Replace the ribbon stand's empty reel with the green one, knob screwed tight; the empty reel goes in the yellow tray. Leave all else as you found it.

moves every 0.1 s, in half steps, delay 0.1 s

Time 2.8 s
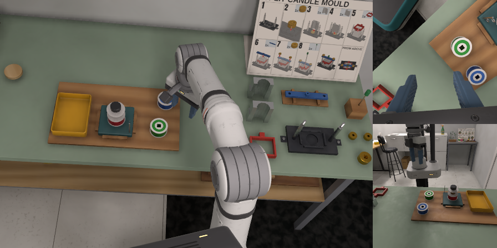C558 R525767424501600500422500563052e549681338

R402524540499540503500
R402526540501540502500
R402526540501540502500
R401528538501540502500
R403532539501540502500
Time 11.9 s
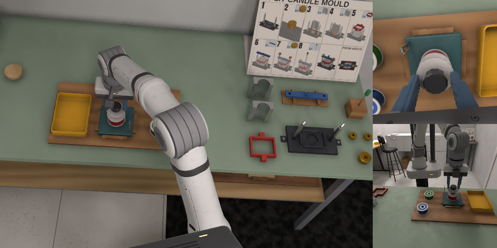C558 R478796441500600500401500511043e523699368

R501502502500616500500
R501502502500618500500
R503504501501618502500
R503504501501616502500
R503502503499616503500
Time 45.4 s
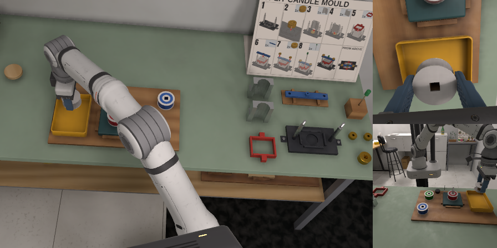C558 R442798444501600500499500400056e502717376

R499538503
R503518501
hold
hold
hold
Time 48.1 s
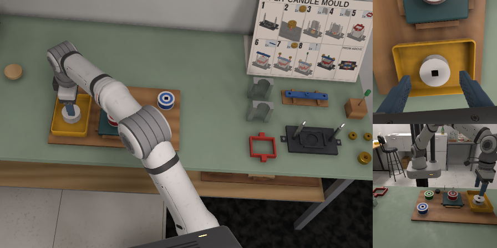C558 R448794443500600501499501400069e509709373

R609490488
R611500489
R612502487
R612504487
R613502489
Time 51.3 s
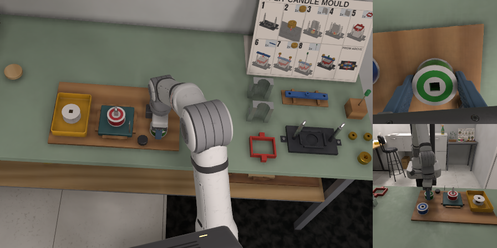C558 R512816435500600500499500400056e536696370

R501492502
R501472502
R499442503
R495414502
R479400507
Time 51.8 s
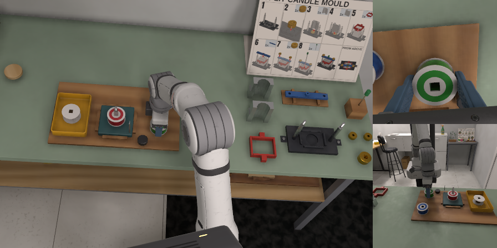C558 R512808435500600500499500400056e537692364

R458402510498500501500
R431426513
R407456518
R393484520
R389500521
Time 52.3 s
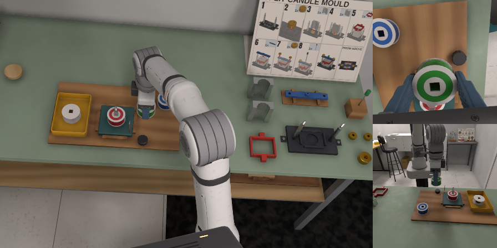C558 R498788438500600500499500400056e534691361

R407512518
R437522511
R468522506
R489512505
hold
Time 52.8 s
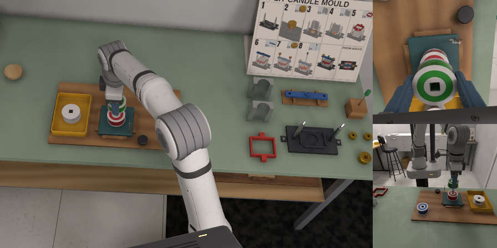C558 R478791441500600500499500400056e524697367

hold
R503504501
hold
hold
R501514502
R501526502
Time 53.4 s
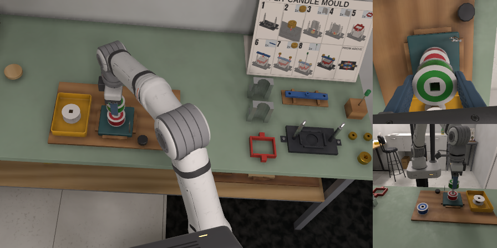C558 R478791441500600500499500400056e524697367

R501534502
R503534503
R503536503
R503536501
R501534502
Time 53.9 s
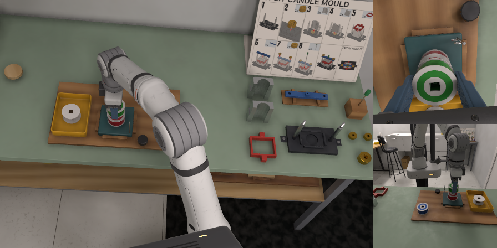C558 R478798441500600500499500400056e522699369

R501530502
R503520501
hold
hold
R503504501500500500513
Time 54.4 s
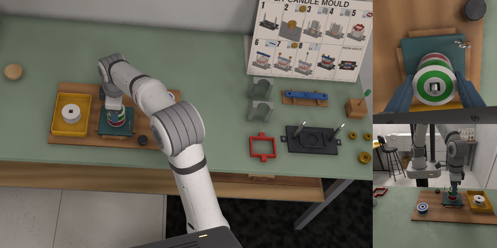C558 R477803441500600500499500400056e521701371

hold
hold
hold
hold
hold
R501492502
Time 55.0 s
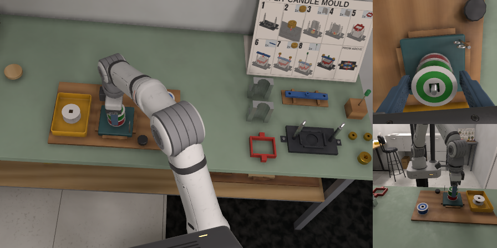C558 R478803441500600500499500400069e521701371

R501472502
R508452499
R518444492
R539452474
R564474452
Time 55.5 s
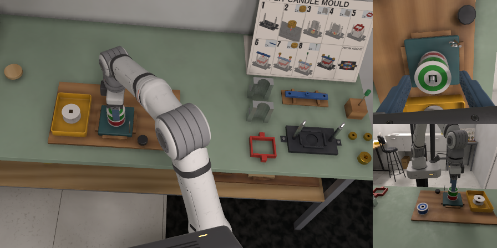C558 R480793439500600500499500400069e524697367

R582496439
R583512441
R568538452
R547570468
R527582481
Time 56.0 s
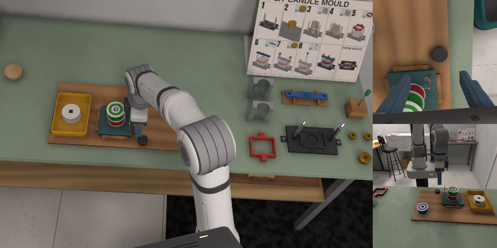C558 R498796425500600501499501400069e534688355

R512572492
R506546499
R503522501
hold
hold
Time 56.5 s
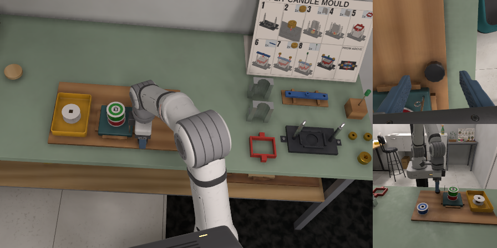C558 R500808423500600500499500400069e533690359

hold
R502522504500500500481
R502540504
R502546504
R502538504
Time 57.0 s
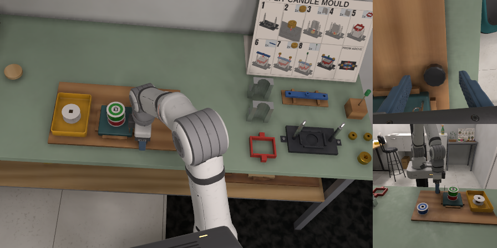C558 R500813424500600500499500400063e532691361

R503524501
hold
hold
hold
hold
hold
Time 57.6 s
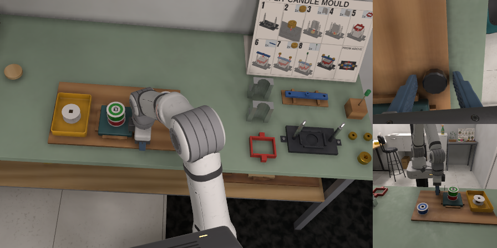C558 R500817424500600500499500400050e531693364

R501504502498500501460
R502504504498500501460
R502502504500500500460
R503502501500500500460
R503502501500500500462
hold
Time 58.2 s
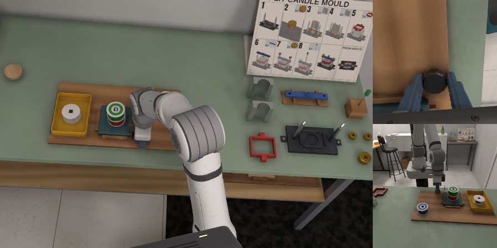C558 R500817423500600500499500400033e531693364

R502492504500498500500
R501472502500494500500
R501450502500484500500
R499432503500472500500
R495424509500464500500
